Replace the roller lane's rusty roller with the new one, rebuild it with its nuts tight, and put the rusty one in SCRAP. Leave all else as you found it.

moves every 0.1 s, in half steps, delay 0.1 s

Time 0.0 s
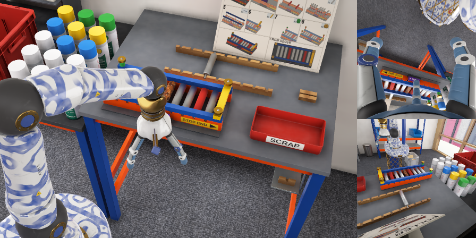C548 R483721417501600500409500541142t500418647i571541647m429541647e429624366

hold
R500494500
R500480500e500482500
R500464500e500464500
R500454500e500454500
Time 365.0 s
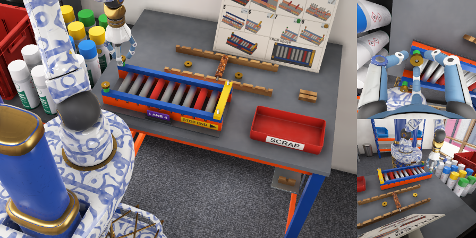C548 R445740536500600499593500462040t500472646i524514647m476514646e410631480

R501500502501382502500
R498500501500382500500
R500498500498380501500
R502498499499380503500
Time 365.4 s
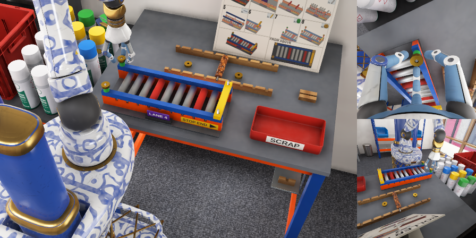C548 R445740536500600500588500548040t500472646i524514647m476514646e417628478

R502500499499378503500
R500500500501380502500
R500500500501382502500
R500500500499378503500e525496498
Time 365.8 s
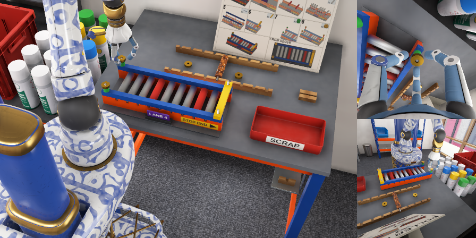C548 R446740536500600499529501596040t500472646i524514647m476514646e425626477

R500498500499380503500
R500500500501382502500
R502500499500380500500
R500500500500380500500
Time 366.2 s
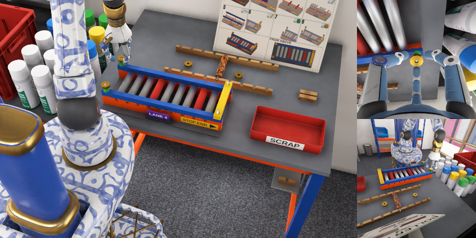C548 R446740536500600500435500576040t500472646i524514647m476514646e431625476

R498498501499380503500
R500498500499378503500
R503500501501382502500
R500500500501380502500e519500497
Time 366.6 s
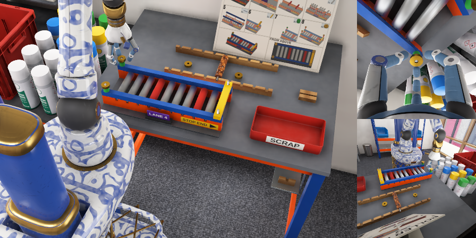C548 R446740536500600499400500497040t500472646i524514647m476514646e437624475

R500500500501380502500
R500502500501380502500
R502504499501380502500
R500504500498388501500
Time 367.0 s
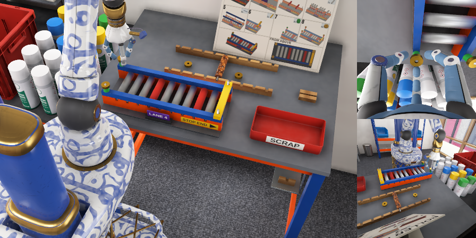C548 R446740536500600500439500421040t500472646i524514647m476514646e442625475

R500502500500430500500e526504499
R500500500
R499498498501496502500
hold
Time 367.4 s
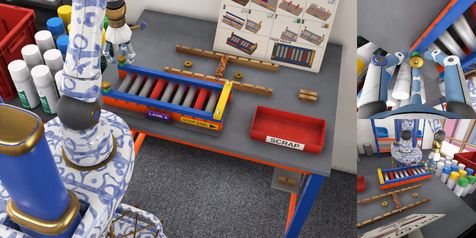C548 R446741536500600499488499401040t500472646i524514647m476514646e446625474

R500500500
Rt500502501i497498500m501499501
Rt500504501i495497500m506496501
Rt500505500m504498500
Rt500506500i495497500m505497500
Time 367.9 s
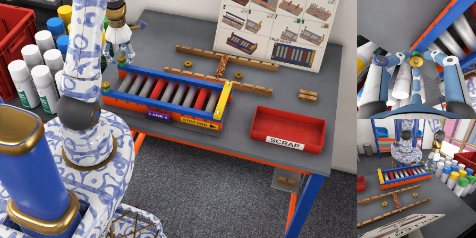C548 R445741536500600500489500401038t500473647i523513647m476514647e447625474

Rt500503499i497498499m503498499
Rt500506498i493496497m508495497
Rt500507497i492495496m509494496
hold
R502498499499508498500
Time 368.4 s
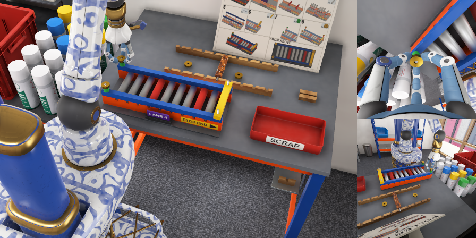C548 R445741536500600500489500401025t500479647i517510646m482511646e447625474

R502498499499548498500m508496496e500500500
R500500500499592498500
R502500499500614500500t500507497m508495496
R502498499501618497500t500508497i491496496m509494496
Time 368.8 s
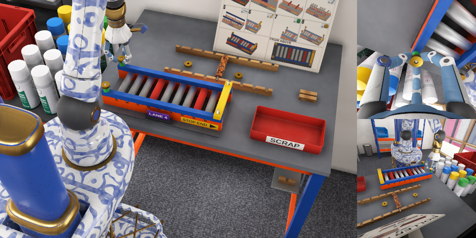C548 R445741536500600499466499406025t500479646i517509646m482510646e446625475

R502498499501616497500t500508496i490495495m511493495
R500500500499618498500t500509496
R502500499499618498500i490494495m512493494
R502498499499618498500t500508497
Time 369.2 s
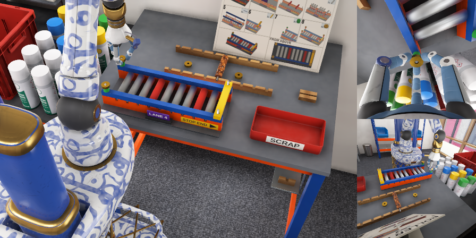C548 R445741536500600500403500476024t500480646i517510646m482510646e441625475

R502498499499618498500
R500498500499616498500
R500500500501618497500
R499500498501616497500
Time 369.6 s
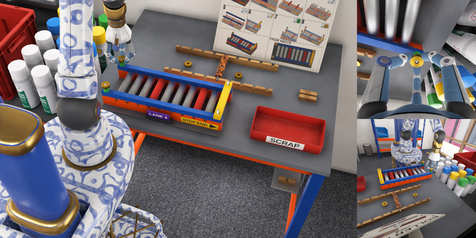C548 R446741536500600499419500559024t500480646i517510646m483511646e436625476

R501498497499616498500i488495494m510492495e469502504
R499498498500618500500
R500500500501616497500
R502500499499616498500
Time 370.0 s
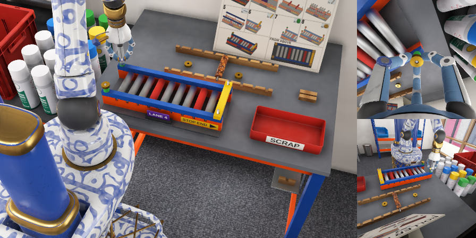C548 R445741536500600499492501600024t500480646i517510646m483510646e430625476

R500498500499618498500
R499498498501618497500
R499500498501618497500
R499500498499618498500e464510507
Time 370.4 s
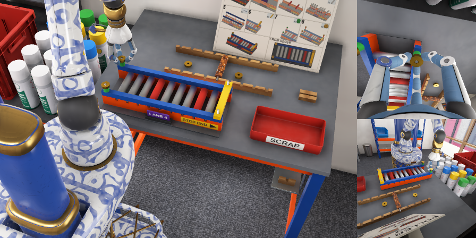C548 R445741536500600499571500571024t500480646i517510646m483510646e424626477

R502498499500618500500
R500500500501618497500
R499500498499616498500
R499498498499618498500
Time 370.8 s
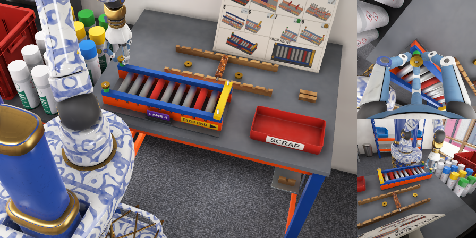C548 R446741536500600499600500503024t500480646i517509646m483510646e417628479

R499500498499616498500e458516506
R499500498501618497500
R502498499501616497500
R502500499499618498500
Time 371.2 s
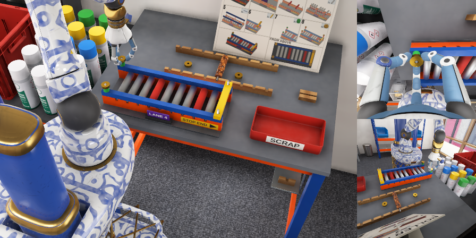C548 R445741536500600500558500419024t500480646i517509646m483510646e409632480

R500500500499618498500e447534514
R499500498499618498500
R499500498499618498500
R501500497499610498500e450548515
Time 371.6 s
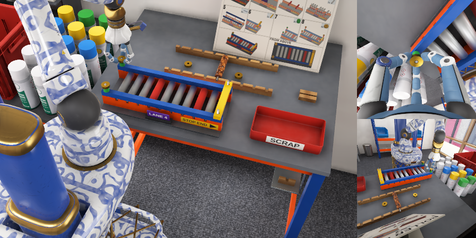C548 R445741536500600500476500403024t500480646i517509645m483509646e399638482

R502498499499570498500t500509496i489496496m510494495
Re480520506
hold
hold
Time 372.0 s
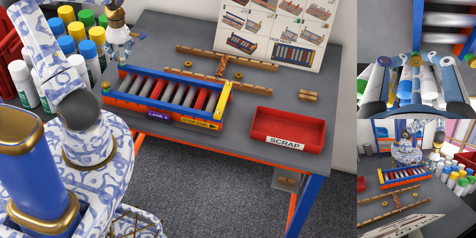C548 R445741536500600500430500428024t500479646i517509646m483509646e392645484

R499500498500492500500t500507497i492496496m509496496
R500500500500482500500t500502499i497499499m503499499
R500498500500466500500t500499500i501500500m500501500
R500498500500448500500t500499500i501501500m499501500
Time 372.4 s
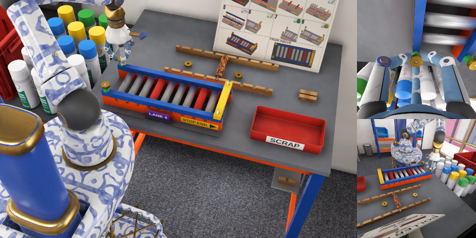C548 R445741536500600499435500424024t500479646i517510646m482509646e392644484

R500498500499418503500t500498500i502500500m499501500
R500496500499394503500t500498500i502500500m498501500
R500496500501380502500t500495500i505502500m495503500
R500496500501380502500i505503500e534470486
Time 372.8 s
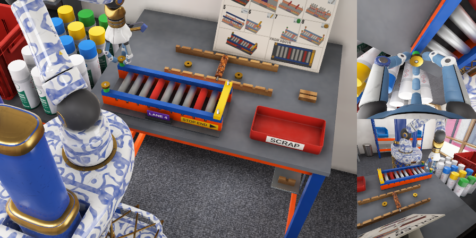C548 R445741536500600499486499401029t500477646i519511646m480510646e398639483

R502498499501380502500i504502500
R502498499501380502500m499502500
R500498500501380502500t500499500
R500498500501380502500
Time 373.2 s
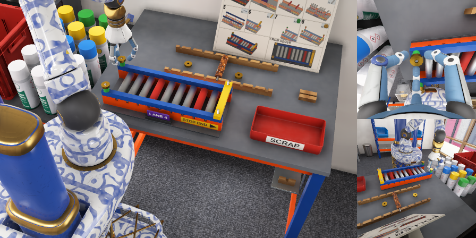C548 R445740536500600499559499420038t500473646i524514646m476513646e406633481

R500500500501380502500
R502500499501380502500
R500500500499380503500e530488494
R500498500499380503500
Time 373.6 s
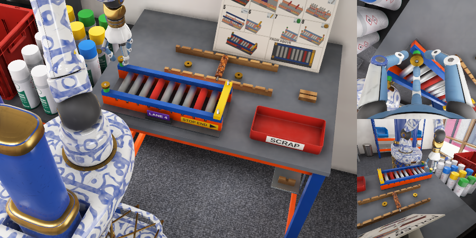C548 R445740536500600500600500507040t500472647i524514646m476514646e415628478

R500498500501382502500
R502498499501380502500
R502500499500380500500
R501500502498380501500
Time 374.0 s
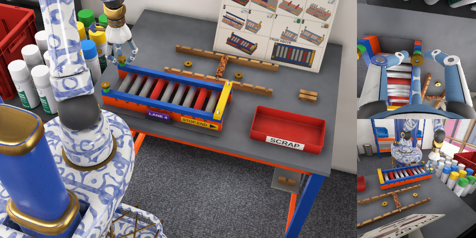C548 R445740536500600500557500582040t500472647i524514646m476514646e422626477

R500500500499380503500
R500500500499382503500
R500498500501382502500e521496495
R500498500501380502500
